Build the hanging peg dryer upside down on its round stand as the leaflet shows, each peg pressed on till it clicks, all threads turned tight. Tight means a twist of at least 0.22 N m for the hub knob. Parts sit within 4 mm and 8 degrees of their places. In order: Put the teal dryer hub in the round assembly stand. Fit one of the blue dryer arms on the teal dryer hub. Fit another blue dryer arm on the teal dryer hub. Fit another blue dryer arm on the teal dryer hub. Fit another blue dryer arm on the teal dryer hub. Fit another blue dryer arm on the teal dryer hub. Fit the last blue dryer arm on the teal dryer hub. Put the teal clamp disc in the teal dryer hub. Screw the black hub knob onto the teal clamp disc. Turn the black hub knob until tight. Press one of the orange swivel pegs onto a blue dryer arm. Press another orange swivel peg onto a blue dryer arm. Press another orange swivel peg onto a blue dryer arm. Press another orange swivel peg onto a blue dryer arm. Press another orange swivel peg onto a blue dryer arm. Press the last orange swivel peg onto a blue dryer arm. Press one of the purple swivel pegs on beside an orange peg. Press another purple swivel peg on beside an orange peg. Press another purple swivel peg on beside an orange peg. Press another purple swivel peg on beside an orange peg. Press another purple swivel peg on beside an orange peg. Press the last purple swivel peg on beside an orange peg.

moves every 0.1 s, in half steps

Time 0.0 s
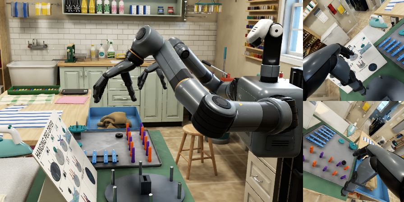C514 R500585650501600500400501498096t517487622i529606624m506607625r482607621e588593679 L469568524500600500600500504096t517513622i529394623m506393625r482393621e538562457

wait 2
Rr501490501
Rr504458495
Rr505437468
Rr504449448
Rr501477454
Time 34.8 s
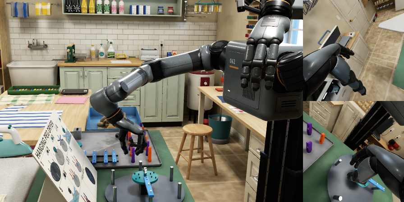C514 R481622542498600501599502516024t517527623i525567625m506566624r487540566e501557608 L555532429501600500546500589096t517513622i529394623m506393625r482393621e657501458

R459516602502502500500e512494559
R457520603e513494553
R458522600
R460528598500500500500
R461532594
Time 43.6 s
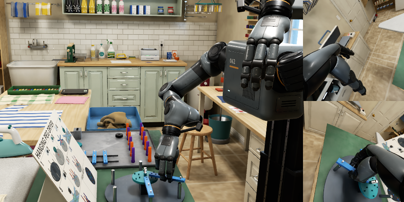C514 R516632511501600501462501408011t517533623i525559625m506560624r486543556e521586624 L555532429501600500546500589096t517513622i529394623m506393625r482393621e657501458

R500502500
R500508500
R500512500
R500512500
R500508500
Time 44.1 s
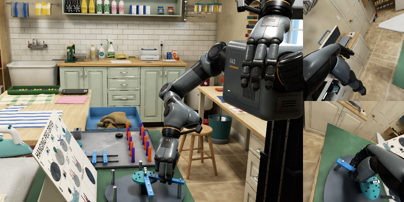C514 R516634511501600500463500407011t517533623i525559625m506560624r486543556e522587625 L555532429501600500546500589096t517513622i529394623m506393625r482393621e657501458

hold
hold
Rt502513496i499492497m500494497
R500504500500498500500t501504499i500498499m500498499
Rt500499500i500501500m500501500
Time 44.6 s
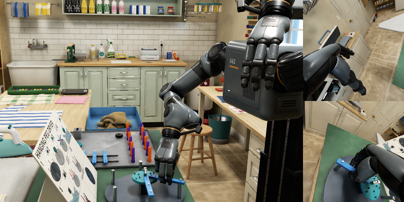C514 R516635511501600500463500407012t517531623i525560625m506560624r486543556e522587625 L555532429501600500546500589096t517513622i529394623m506393625r482393621e657501458

Rt500499500i500502500m500502500
Rt500499500i500502500m500502500
R500498500t500498500i500502500m500503500
R500472502t500495500i501507500m500505500r500499502
R493448506500504502500i501506500r500498506
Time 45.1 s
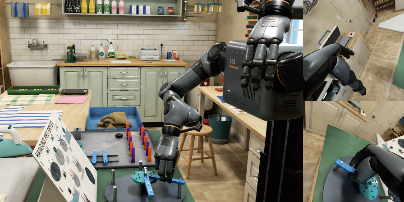C514 R516631512501600500463500407022t517527623i525565625m506565624r487542557e521586625 L555532429501600500546500589096t517513622i529394623m506393625r482393621e657501458

R465442527500510502500t500498500i500504500r500498507
R434446553500518500500r500498506
R414462572500524500500r500499505
R406480582500526500500
R407492586500528500500e514452560
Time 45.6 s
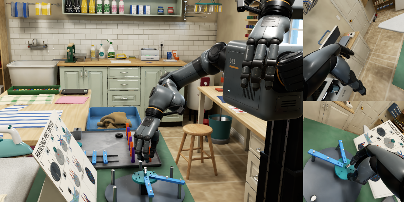C514 R495621528500600499445500416025t517526623i525568625m506567624r487540566e521576637 L555532429501600500546500589096t517513622i529394623m506393625r482393621e657501458

R408498590500530502500
R413502591500532502500
R417506592502532501500
R418510596502532501500
R420512597500532502500
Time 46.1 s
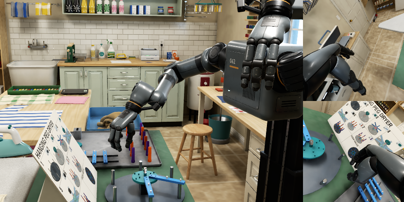C514 R471622554499600500423500436025t517526623i525568625m506567624r487540566e528566650 L555532429501600500546500589096t517513622i529394623m506393625r482393621e657501458

R420516597500534502500
R420518595500534502500
R415522592500532502500e507486511
R412526587500532500500
R402528573500530502500
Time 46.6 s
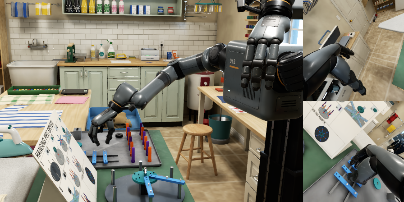C514 R448628579499600501407499463025t517526623i525568625m506567624r487540566e531562654 L555532429501600500546500589096t517513622i529394623m506393625r482393621e657501458

R394536556500530502500
R391542526500528502500
R395544500502524500500
R420544482502518501500
R449538477500512502500
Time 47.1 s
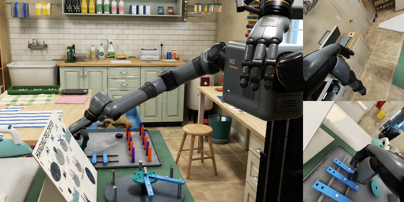C514 R422640582499600502401500484025t517526623i525568625m506567624r487540566e520573638 L555532429501600500546500589096t517513622i529394623m506393625r482393621e657501458

R477524483500506502500
hold
hold
hold
R500508500
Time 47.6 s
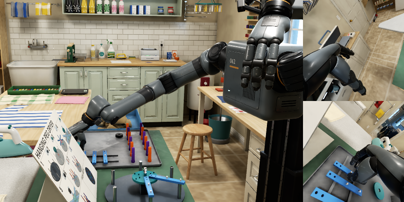C514 R420641581498600502401499485025t517526623i525568625m506567624r487540566e518575634 L555532429501600500546500589096t517513622i529394623m506393625r482393621e657501458

R500518502
R502528501
R502532500
R502522500
R500508500
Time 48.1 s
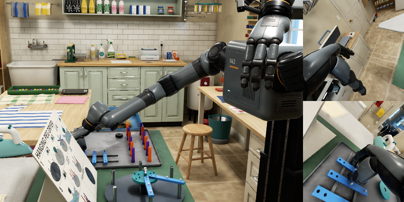C514 R420648581499600502401499485025t517526623i525568625m506567624r487540566e519578632 L555532429501600500546500589096t517513622i529394623m506393625r482393621e657501458

hold
hold
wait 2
Rt500505500i499494499m500496500
hold
Ri499494500m500496500
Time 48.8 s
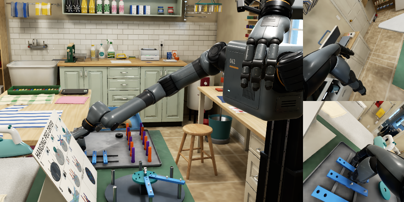C514 R420648581498600502401499485016t517530623i525562624m506563624r487540566e519578632 L555532429501600500546500589096t517513622i529394623m506393625r482393621e657501458

Rt500504500i500496500m500496500
Rt500504500i500496500m500496500
Rt500499500i500500499m500496500
Rt501504498i500497499m500499499
Rt501512496i500494498m500496498r500501498
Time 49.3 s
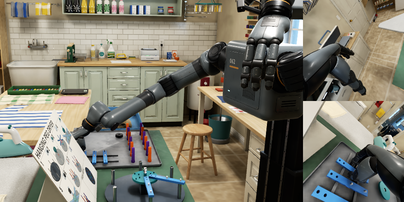C514 R420648581498600502401499485013t517531623i525560624m506561624r487540566e519578632 L555532429501600500546500589096t517513622i529394623m506393625r482393621e657501458

Rt502520494i499491498m500494497r500500497
Rt502519494i499491497m500492497
R502484500500498500500i499490497m500492496r500500497
R504458501500492500500r500500497
R520432506500480500500e505454548
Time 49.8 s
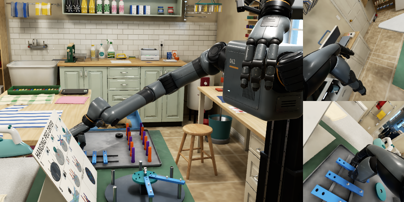C514 R421642581498600502402499481011t517533623i525560625m506560624r487540561e519576634 L555532429501600500546500589096t517513622i529394623m506393625r482393621e657501458

R548414511500464500500r500500497
R575408505500448500500
R592414488500440498500
R594426461500434498500m500492497r500501498
R584440431500430498500
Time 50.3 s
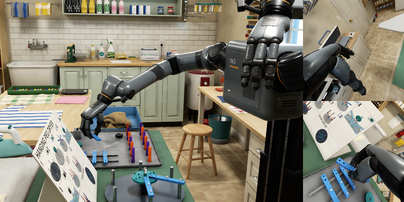C514 R442620577497600501424498435011t516533623i525560625m506560624r487541558e526556653 L555532429501600500546500589096t517513622i529394623m506393625r482393621e657501458

R570456405501428498500
R560468389501426496500r500501499
R552480381501424496500
R549488377500424498500
R549496379500426498500
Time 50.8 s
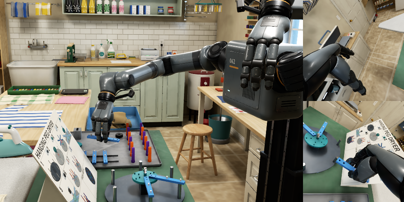C514 R458613547499600501484500401011t516533623i525560625m506560624r487542557e516557643 L555532429501600500546500589096t517513622i529394623m506393625r482393621e657501458

R554504380500428498500e445528408
R559514383500430500500e450522403
R562522389500432500500
R564532396500438500500
R564546407500444500500
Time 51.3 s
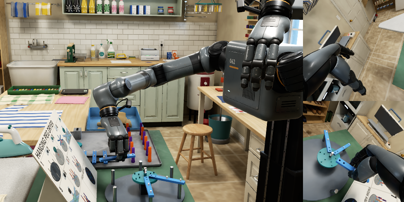C514 R475620516499600501546501411011t516533623i525560625m506560624r487542557e504564616 L555532428501600500546500589096t517513622i529394623m506393625r482393621e657501458

R553554430500454500500
R533556457500470500500
R514544482500484500500
R505520497
R500504502
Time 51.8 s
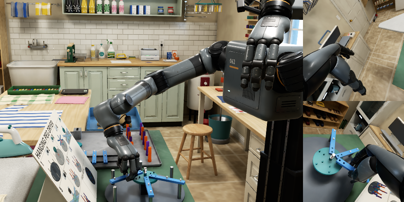C514 R481630508499600501564501423011t516533623i525560625m506560624r487542557e504569601 L555532429501600500546500589096t517513622i529394623m506393625r482393621e657501458

hold
hold
R500502500
R500506500500502498500
R498510500499504496500
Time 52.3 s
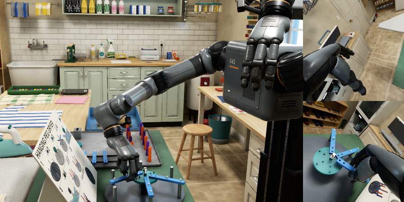C514 R481631508500600501563500422011t516533623i525560625m506560624r487542557e504570602 L555532429501600500546500589096t517513622i529394623m506393625r482393621e657501458

R496512501499504496500
R499512502501502496500
R500510502
R500510500500500500500
R500512498
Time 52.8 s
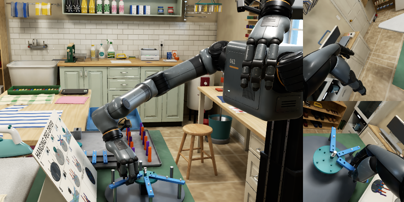C514 R481634509503600501562499421011t516533623i525560625m506560624r487542557e505571601 L555532429501600500546500589096t517513622i529394623m506393625r482393621e657501458

R500510500
hold
hold
Rt501510497i500494498m500495498
Rt500501500i500499500m500499500
Rt500499500i500501500m500501500
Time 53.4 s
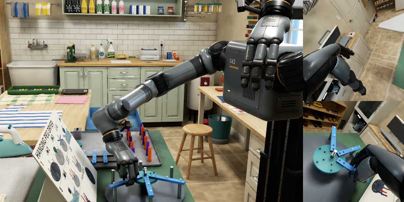C514 R481635508502600501562499422012t516532623i525560625m506560624r487542557e505572600 L555532429501600500546500589096t517513622i529394623m506393625r482393621e657501458

Rt500499500i500502500m500502500
Rt500499500i500502500m500503500
R500498500t500498500i500503500m500503500
R500476500t500496500i501505500m500504500r500499503
R497452507500496500500r500499505e491474513
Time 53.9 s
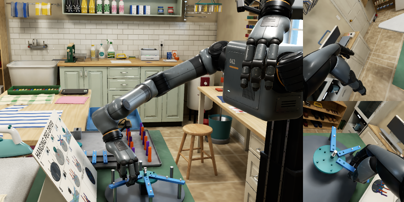C514 R481633508503600501562499421019t516529623i525564625m506565624r487542557e505571601 L555532429501600500546500589096t517513622i529394623m506393625r482393621e657501458

R488446536500488500500r500499505
R477452567500480500500m500501500r500499506
R471466585500472500500r500499505
R467478594500468500500
R465488597500468500500t501500500r500500502
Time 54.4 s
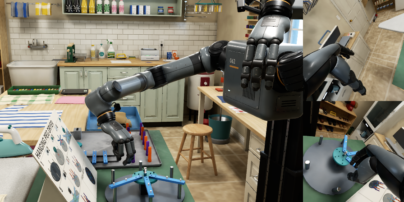C514 R474622526502600501576499435024t516527623i525567625m506567624r487540566e503564609 L555532429501600500546500589096t517513622i529394623m506393625r482393621e657501458

R465494597500466500500e498480527
R467498596500464500500e497480521
R467502596500464500500e500486518
R467506594500464500500e501492512
R465510595502464500500e500490508
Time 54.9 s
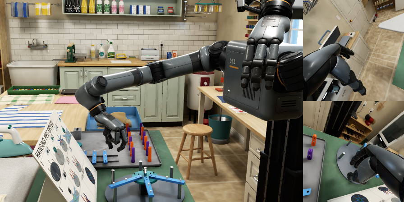C514 R465622552502600500593499464024t517527623i525567625m506567624r487540567e503561616 L555532429501600500546500589096t517513622i529394623m506393625r482393621e657501458

R466516592502464501500e499490506
R466520592500464502500
R468528592500466500500
R468536592502466500500e495488495
R471548585502468501500e494492491
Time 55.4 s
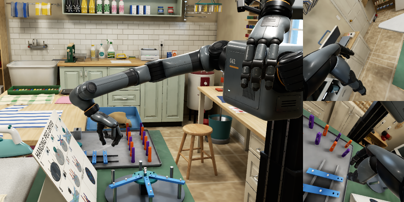C514 R456628577502600501600498496024t517527623i525567625m506567624r487540567e503558617 L555532429501600500546500589096t517513622i529394623m506393625r482393621e657501458

R472556574500472502500e498508484
R483560551500478500500
R492554527502484501500
R498534509502490501500
R500510500
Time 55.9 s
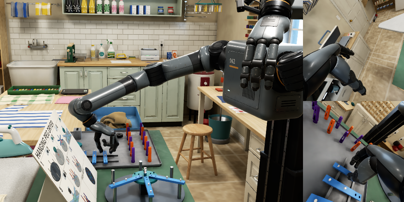C514 R452641589501600502599498514024t517527623i525567625m506567624r487540567e503562611 L555532429501600500546500589096t517513622i529394623m506393625r482393621e657501458

hold
R500500500
R498502500
R496508501500498500500
R494516499500496500500
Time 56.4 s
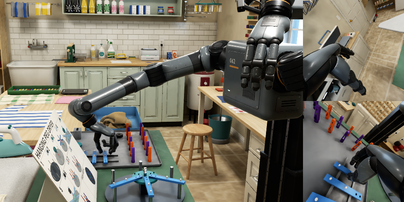C514 R451642589501600502599499515024t517527623i525567625m506567624r487540567e503563610 L555532429501600500546500589096t517513622i529394623m506393625r482393621e657501458

R496526499500496502500
R500532500
R502522501
hold
R500500500
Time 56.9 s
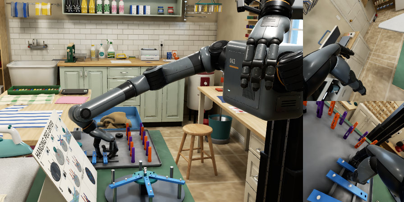C514 R451647589500600502599499517024t517527623i525567625m506567624r487540567e503565606 L555532429501600500546500589096t517513622i529394623m506393625r482393621e657501458

hold
Rt500502500i500496500m500498500
Rt500504500i499494500m500495500
Ri499494500
Rt500504500i499494499m500495500
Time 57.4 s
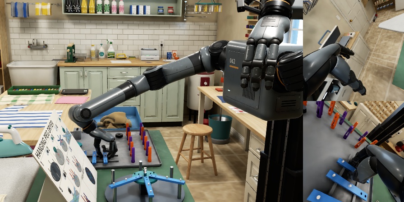C514 R451647589500600502599500517015t517530623i525562625m506562624r487540567e503565606 L555532429501600500546500589096t517513622i529394623m506393625r482393621e657501458

Rt500504500i499494499m500495500
Rt500499500i500499500m500495500
Rt500503499i500498499m500499499
Rt501511497i500495498m500497498r500500498
Rt502519494i499492497m500494497r500500497
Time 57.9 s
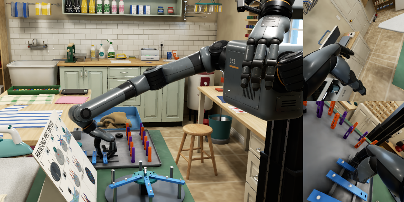C514 R451647589500600502599500517012t517531623i525559624m506560624r487540566e503565606 L555532429501600500546500589096t517513622i529394623m506393625r482393621e657501458

Rt502520493i499491497m500492496
R500496500t502519494i499490497r500500497
R503472497500504500500t502518494r500500497
R508448492500508500500r500500497
R530436472500518500500r500500497
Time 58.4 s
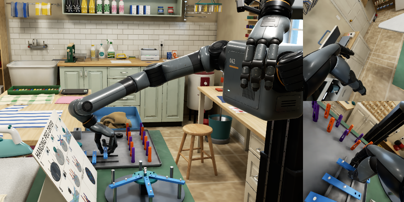C514 R452640587500600502599500512011t517532623i525559625m506560624r487540561e503563611 L555532429501600500546500589096t517513622i529394623m506393625r482393621e657501458

R554436452500528498500e513472573
R570446440500534498500r500501497e516476566
R576458432498536499500
R578468430498538499500
R574474433500540498500r500501499
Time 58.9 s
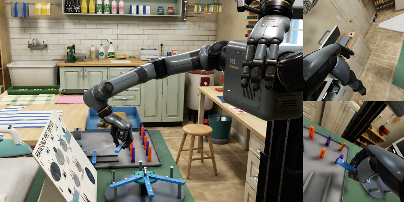C514 R472628570499600502598501479011t517532623i525559625m506560624r487541558e507558629 L555532429501600500546500589096t517513622i529394623m506393625r482393621e657501458

R573480433500540498500
R573484433498540499500e515494529
R573486433498538499500
R574490433498538499500
R578494430498538500500
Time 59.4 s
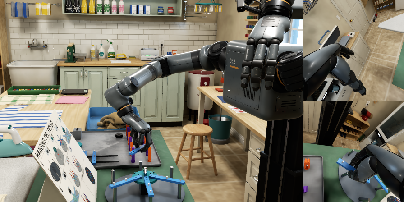C514 R492624552500600501584501446011t517532623i525559625m506560624r487542557e511557636 L555532429501600500546500589096t517513622i529394623m506393625r482393621e657501458

R581498427498538500500
R581506425498538499500
R576514429498534499500
R557528445498526500500e499520488
R535536465498518500500
